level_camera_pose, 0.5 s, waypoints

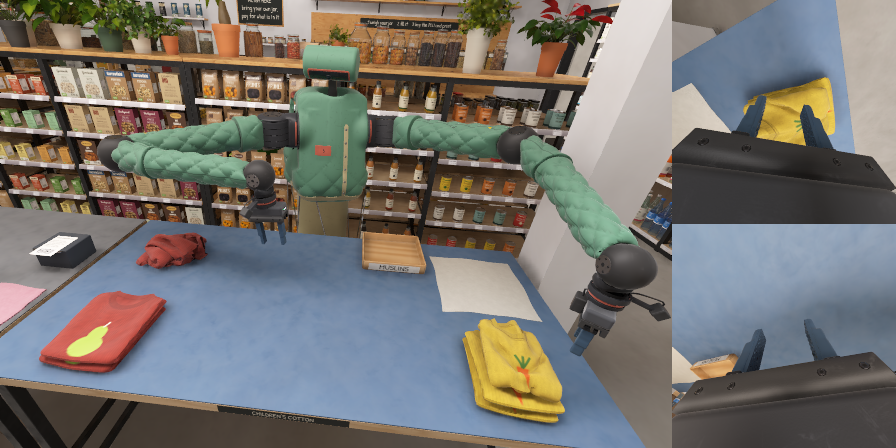R -168 529 830, 14 99 -2, -96 14 22, 55. L 572 550 490, 0 100 0, -66 0 -75, 49. Base. Camera 711, 2 49 87, 100 -5 0
R458632457514599498404514522055 L643637373500600500434500425049 B500500500

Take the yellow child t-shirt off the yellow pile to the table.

R480632455523597493413523543055 L642638376500600500412500453047
